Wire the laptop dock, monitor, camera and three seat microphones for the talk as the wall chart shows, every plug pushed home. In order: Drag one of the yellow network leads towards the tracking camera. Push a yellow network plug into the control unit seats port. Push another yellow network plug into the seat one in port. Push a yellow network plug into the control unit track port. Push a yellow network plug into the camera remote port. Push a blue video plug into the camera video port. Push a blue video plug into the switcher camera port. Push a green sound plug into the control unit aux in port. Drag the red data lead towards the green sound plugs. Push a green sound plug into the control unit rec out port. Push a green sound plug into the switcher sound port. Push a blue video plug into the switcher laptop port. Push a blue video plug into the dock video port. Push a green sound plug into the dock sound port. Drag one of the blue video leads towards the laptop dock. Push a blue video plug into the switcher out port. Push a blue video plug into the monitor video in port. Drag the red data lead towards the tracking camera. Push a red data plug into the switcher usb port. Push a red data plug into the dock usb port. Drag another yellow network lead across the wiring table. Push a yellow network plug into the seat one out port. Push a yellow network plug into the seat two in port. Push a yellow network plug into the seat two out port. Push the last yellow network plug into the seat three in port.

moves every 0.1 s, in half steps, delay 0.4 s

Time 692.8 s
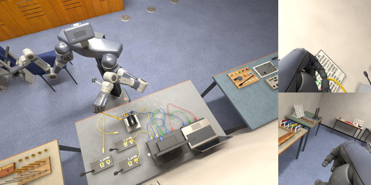C565 R254751398483588456413466465018t515524624i515570626m506544574r490540566l479539559e288791439 L435717317486583445533556576000t518462607i519449608m507455563r490457556l478459551e503745381

hold
hold
hold
hold
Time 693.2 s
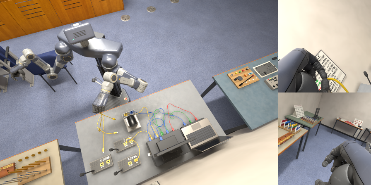C565 R254751398483588456413466465018t515524624i515570626m506544574r490540566l479539559e288791439 L435717317486583445533556576000t518462607i519449608m507455563r490457556l478459551e503745381

hold
hold
hold
hold
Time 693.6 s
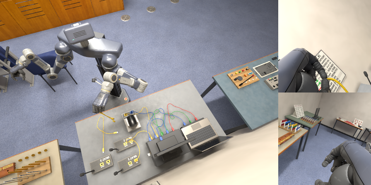C565 R254751398483588456413466465018t515524624i515570626m506544574r490540566l479539559e288791439 L435717317486583445533556576000t518462607i519449608m507455563r490457556l478459551e503745381

hold
hold
hold
hold
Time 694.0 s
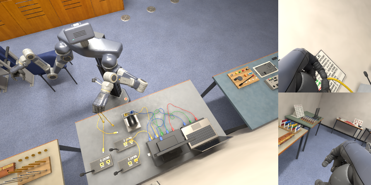C565 R254751398483588456413466465018t515524624i515570626m506544574r490540566l479539559e288791439 L435717317486583445533556576000t518462607i519449608m507455563r490457556l478459551e503745381

hold
hold
hold
hold
